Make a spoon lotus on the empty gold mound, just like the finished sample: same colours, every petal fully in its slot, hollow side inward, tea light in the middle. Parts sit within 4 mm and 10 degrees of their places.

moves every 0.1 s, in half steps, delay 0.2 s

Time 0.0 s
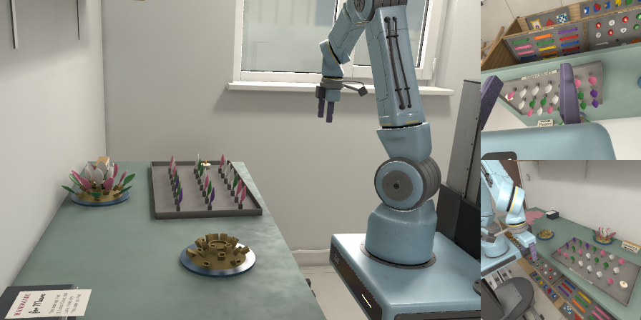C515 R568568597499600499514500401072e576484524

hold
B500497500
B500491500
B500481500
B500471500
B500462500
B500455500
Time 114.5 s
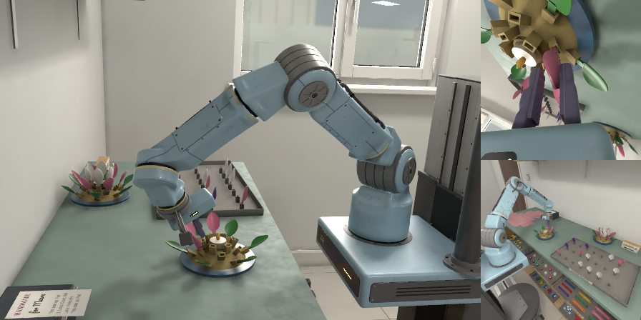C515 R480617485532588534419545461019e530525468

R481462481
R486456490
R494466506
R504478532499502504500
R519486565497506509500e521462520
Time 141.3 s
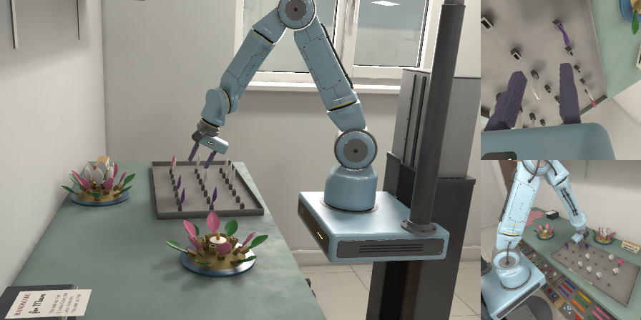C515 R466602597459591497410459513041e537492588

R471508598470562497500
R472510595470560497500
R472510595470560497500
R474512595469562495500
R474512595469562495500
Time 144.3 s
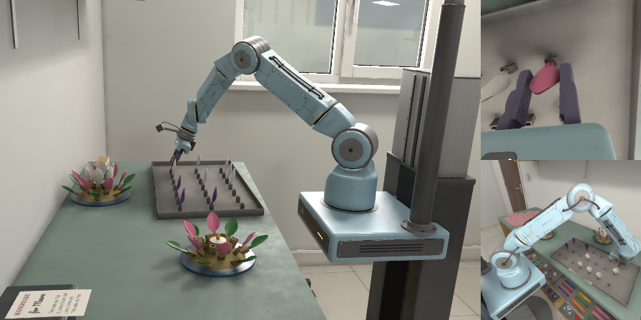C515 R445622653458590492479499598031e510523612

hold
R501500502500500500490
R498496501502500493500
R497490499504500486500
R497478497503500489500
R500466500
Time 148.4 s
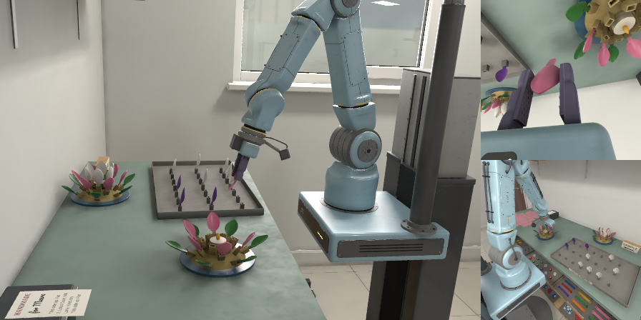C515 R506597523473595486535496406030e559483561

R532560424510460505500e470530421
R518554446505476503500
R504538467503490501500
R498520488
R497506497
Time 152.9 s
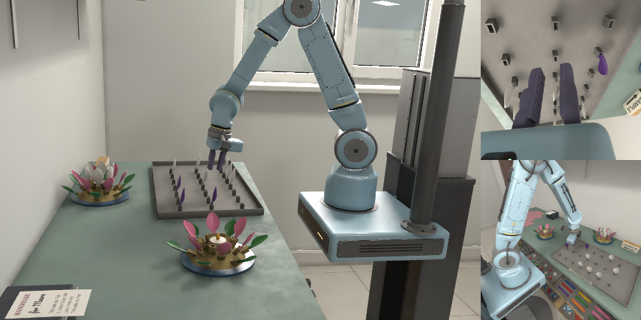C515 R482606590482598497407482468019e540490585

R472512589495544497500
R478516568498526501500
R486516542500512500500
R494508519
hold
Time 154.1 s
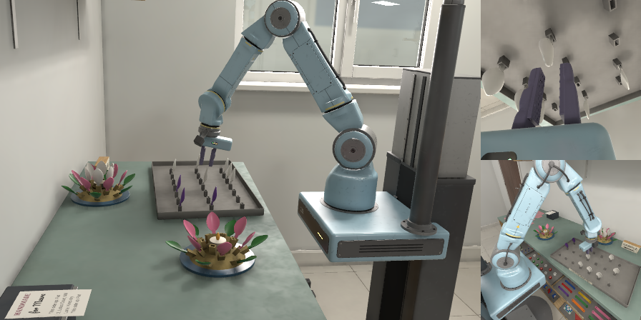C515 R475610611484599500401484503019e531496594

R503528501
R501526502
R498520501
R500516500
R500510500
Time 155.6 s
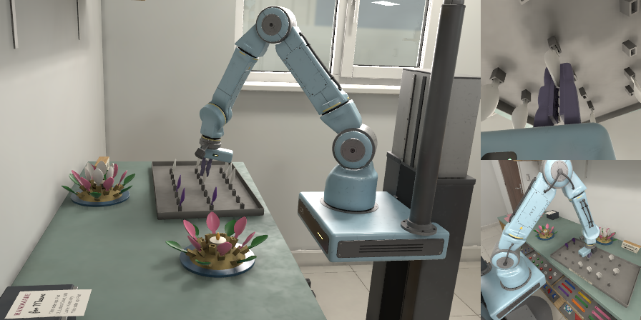C515 R476619612484599501401483503003e526500597

R500492500
R500476500
R500464500
R502468499
R500478500
R498488501
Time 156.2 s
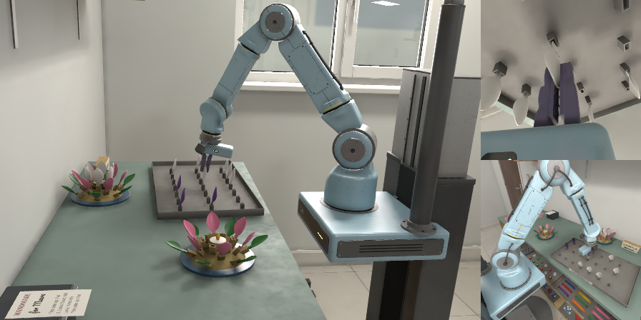C515 R476615612483599501401483503003e529498595

hold
R500500500
hold
R501498497
R500492487
R501484470
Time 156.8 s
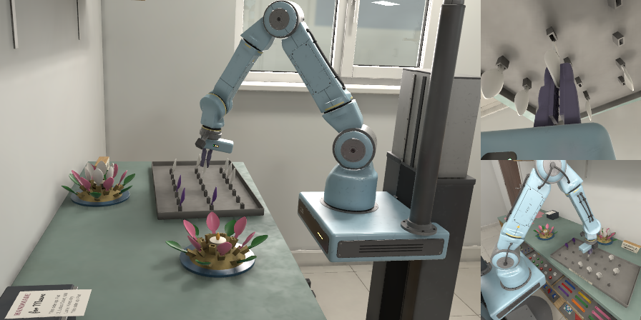C515 R476612612484599501401484503003e531496594

R502480441499500498500
R501480413501500496500
R501482394503502495500
R503482386502502493500
R502484382502500493500e512492433
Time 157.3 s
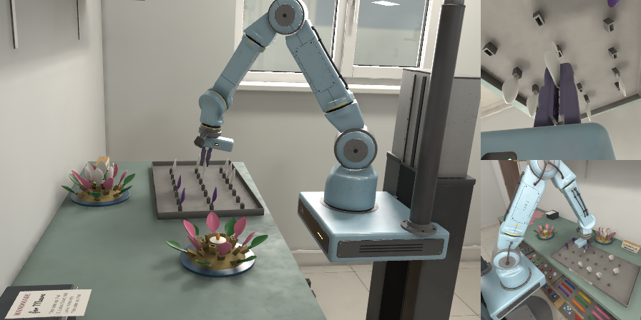C515 R476607597486599501401486503003e534493581

R502484382502500493500
R502486382502500493500
R502488382502500493500
R503490379501500491500
R503488379502500493500
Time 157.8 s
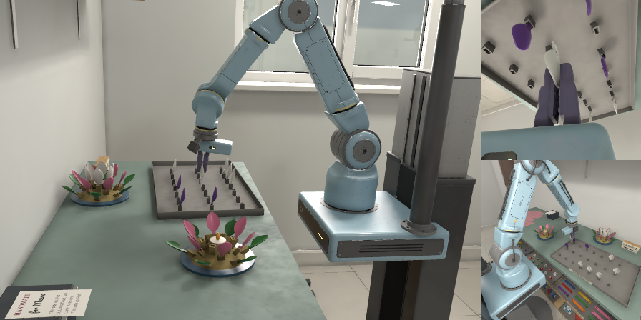C515 R477603565492600504400492503003e537492562

R501490380502500493500
R503492379500500494500
R503494379502500493500
R503492381502500493500
R503496379502500493500e488528449
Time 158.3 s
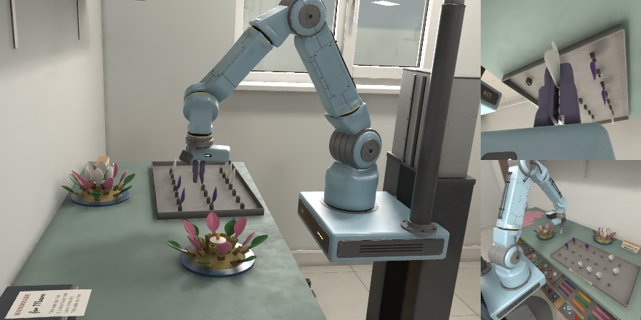C515 R478600532499600506400499504003e537496546

R503502381502500493500e485532448
R507508391500500494500e488534445
R508514407
R508522441
R505526471
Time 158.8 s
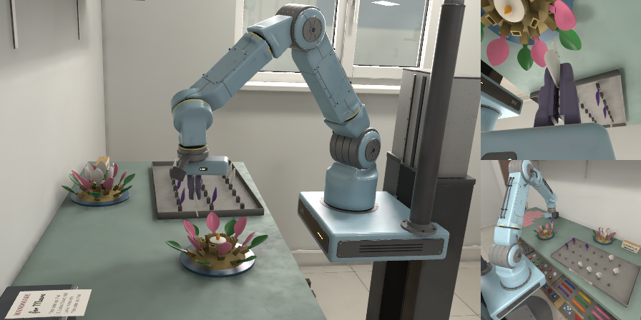C515 R480600501506600508400506504003e534505531

R503516489
R501504497
hold
hold
R506512498501498496500
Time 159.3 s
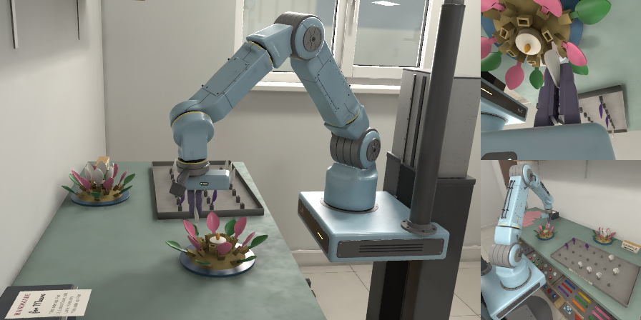C515 R481604494506600507400505504003e533507528

R512522498
R513528500
R511526501499500498500
R506524500
R504520501
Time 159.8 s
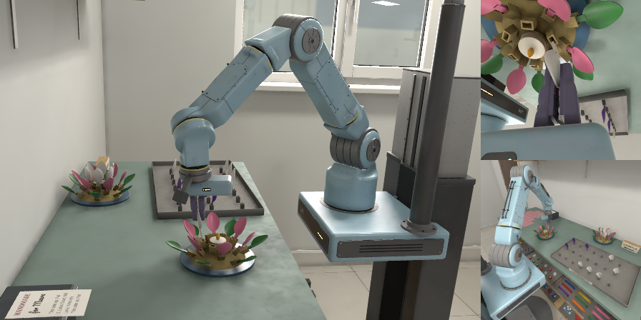C515 R483609494508599508400508503003e532509527

R504514501
R503510501
hold
hold
R500502500500500500513
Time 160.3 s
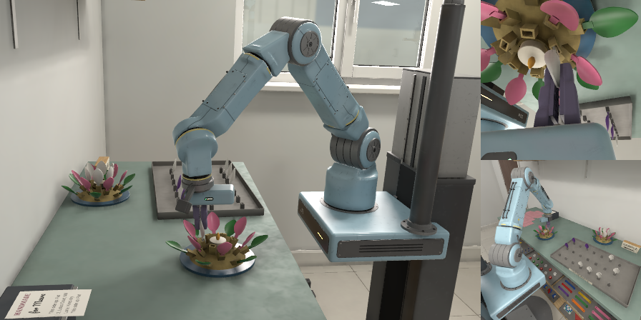C515 R484613494508599507400508503003e531510526

hold
R500502500
hold
R498496501
R492488501
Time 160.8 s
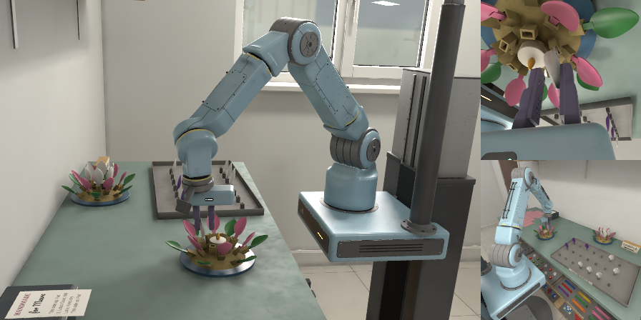C515 R484613494508599507400508503019e531510526

R487472498
R489454497
R494450502
R499462515
R502478539
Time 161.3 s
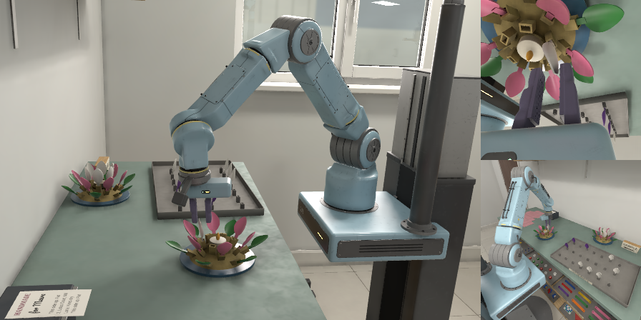C515 R482606494508599507400508503019e533507528

R506488572501500502500
R511494597499500504500
R512496616499500504500
R511498625497500505500
R513502624498500507500
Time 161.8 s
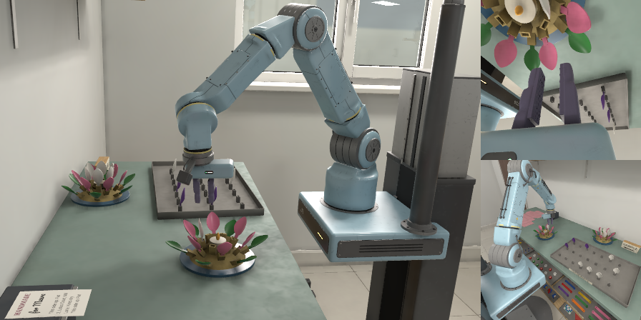C515 R484601512506600507400506503019e537498540

R514504626498500507500
R513504624500500506500
R513504624500500506500
R515504623498500507500
R513504624498500507500
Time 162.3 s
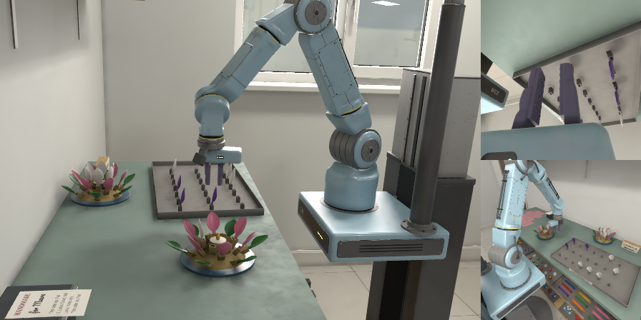C515 R486602542500600505400500503019e541492553

R513506624500500506500
R513506624499500504500e503492568
R513506624497500505500
R514506626498500507500
R515508623498500507500
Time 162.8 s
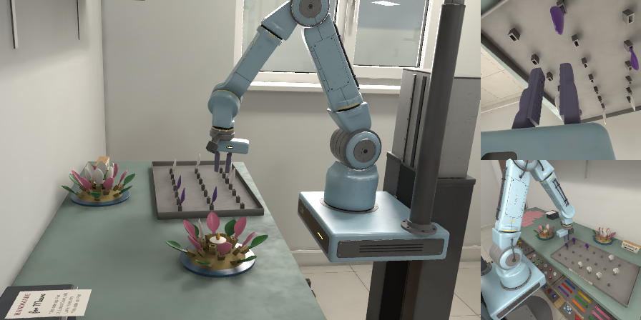C515 R490603580493600503400493502019e543488574

R512510622498500507500
R514510626500500506500
R512510622500502506500
R511510612499502504500
R509512587499500503500
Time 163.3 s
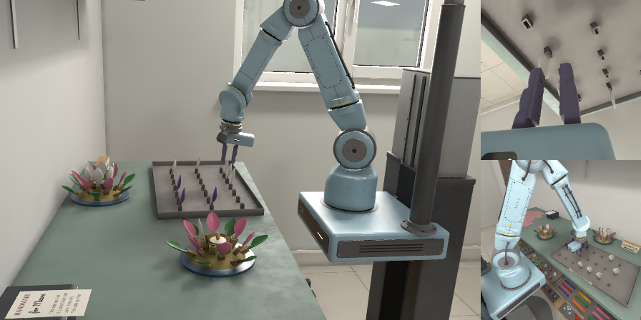C515 R493606610487599501401487502019e543489590

R505514561
R502512533
R502506512
R501500504
hold
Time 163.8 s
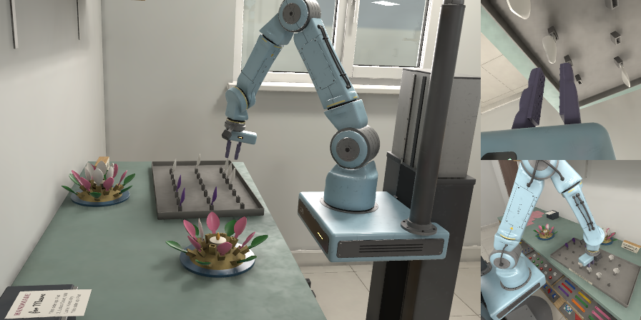C515 R495609632485599500401485503019e543493604

hold
R497514499
R496528501501500502500
R496534501
R500532500
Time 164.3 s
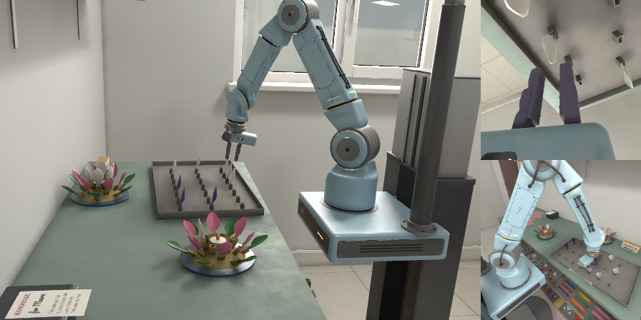C515 R495612632484599501401484503019e541494606

R500528500
R500522500
R500514500
R500510500
R500506500
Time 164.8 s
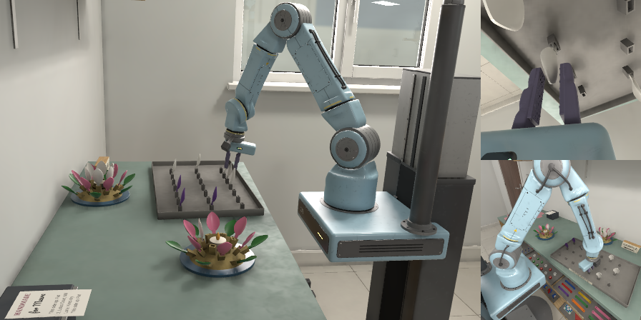C515 R494619632484599501401484503019e537497609

hold
hold
R500500500500500500481
hold
hold
hold
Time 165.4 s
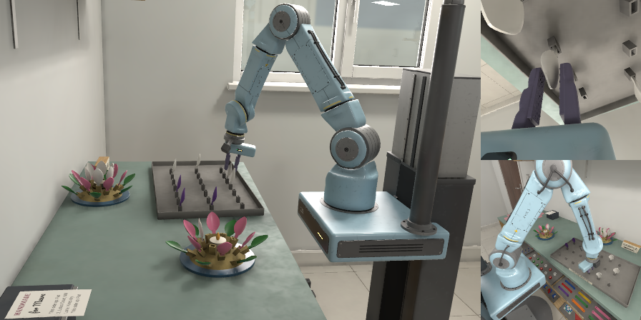C515 R494619632484599501401484503016e537498610

hold
hold
hold
R500496500
R500490500
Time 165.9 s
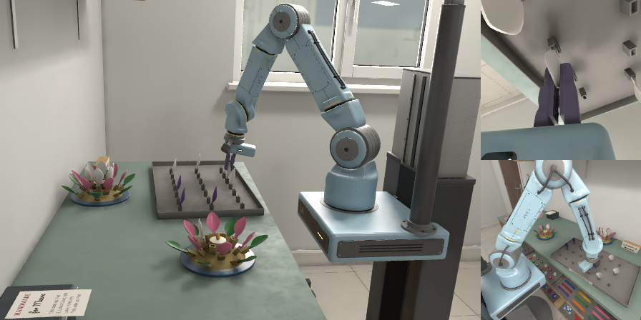C515 R494619632484599501401484503003e537498610

R500476500
R500466500
R500468500
R500478500
R500488500
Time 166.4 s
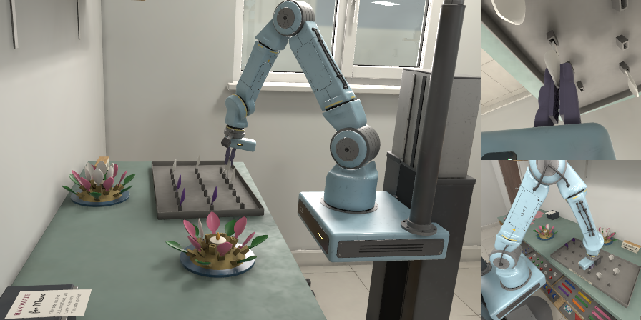C515 R494614632484599501401484503003e539495607

hold
hold
hold
R500484494
R498464482500498500500
R497448451502494499500
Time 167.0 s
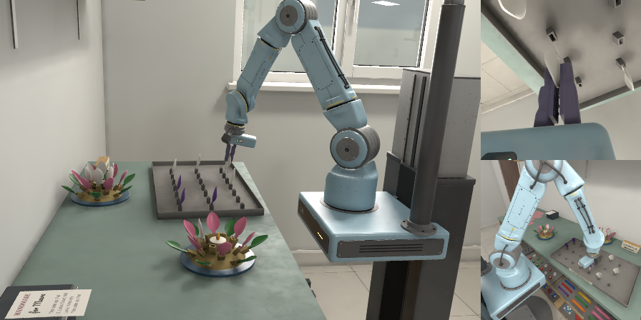C515 R495611632484599501401484503003e542493604

R496444422504488499500
R495446394505480496500
R494454384505476496500
R494464378505474496500
R493468374505474496500
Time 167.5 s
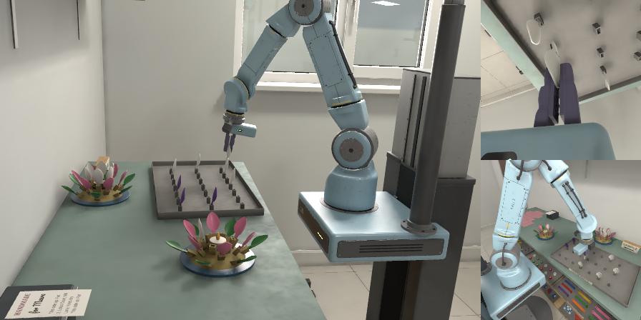C515 R494598612485599502401485491003e551485587

R492474372504474494500
R492478372504472494500
R494480372505472496500
R494484372505474496500e501500472
R493488370504472494500
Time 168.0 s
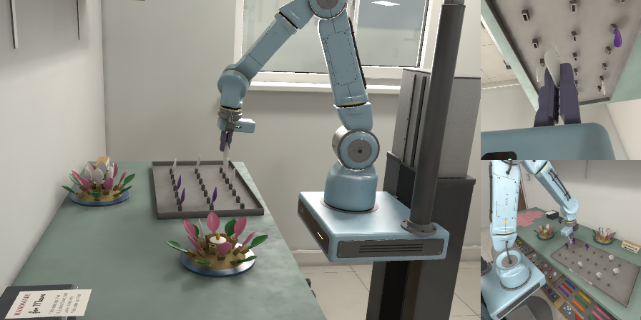C515 R492590581488599504406490468003e557483576

R492492372504472494500
R493494370503474495500
R493498370503474495500
R495502369503472495500
R495506369503472497500
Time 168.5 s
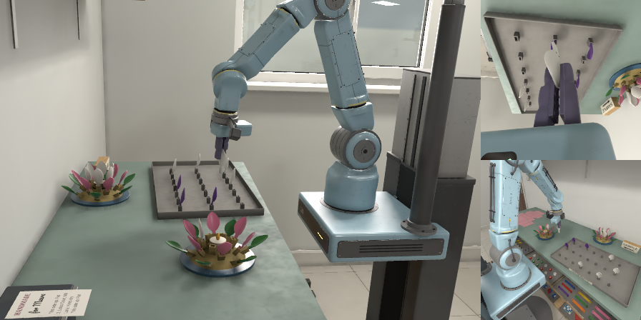C515 R491587543492599506418497443003e552485564

R495510373503474497500
R494516372504474494500
R495526373504472494500
R496536379503474495500
R498548389501480496500
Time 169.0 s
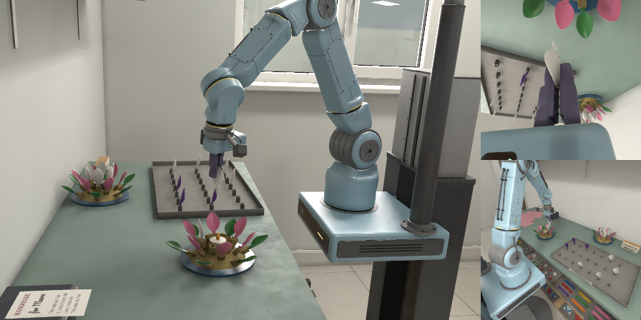C515 R490590507495600509435504424003e540494547

R498558408501484497500
R499554444
R500542475498496501500
R500524494
hold
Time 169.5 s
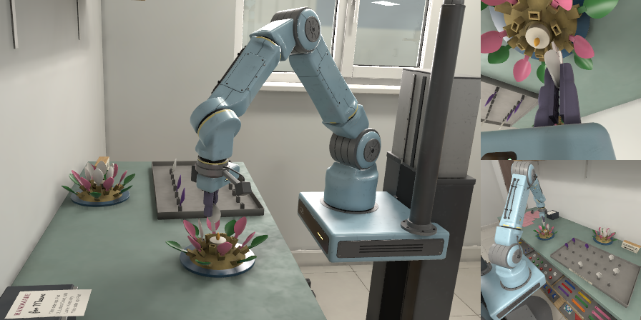C515 R489603484497599510447507415003e531506532

hold
hold
hold
hold
R498510507501502497500
R497522511
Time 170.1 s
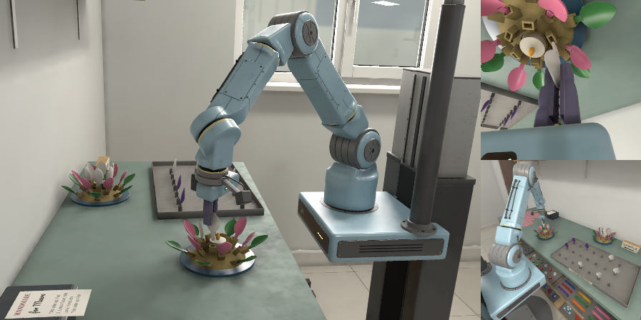C515 R489605483497600509447506415003e531506532

R497526511e484510503
R501524508
R502522506
R504518505
R501514504
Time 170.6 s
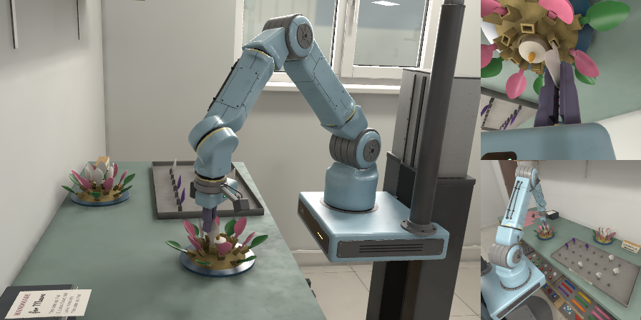C515 R489611486498600509447507416003e528509532

R501510504
hold
hold
R500500500500500500500
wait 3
R500500500500500500513
